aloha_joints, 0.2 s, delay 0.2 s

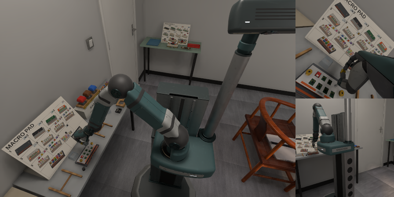R joints 93 40 114 -15 5, 47 -563 833, 5 -7 -100, -13 -99 6, 3, tips 19 33 107, 19 59 108, 6 45 63. Torso joints 617. Base. Camera 497 -43 1691, -74 -16 -65, -21 98 1
[1.627, 0.700, 1.990, -0.256, 0.088, 0.04, 0.019, 0.033, 0.107, 0.019, 0.059, 0.108, 0.006, 0.045, 0.063, 0.617, 0.000, 0.000, 0.000]

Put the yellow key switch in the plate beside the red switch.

[1.591, 0.743, 1.994, -0.280, 0.090, 0.00, 0.020, 0.043, 0.102, 0.020, 0.050, 0.104, 0.006, 0.045, 0.063, 0.617, 0.000, 0.000, 0.001]
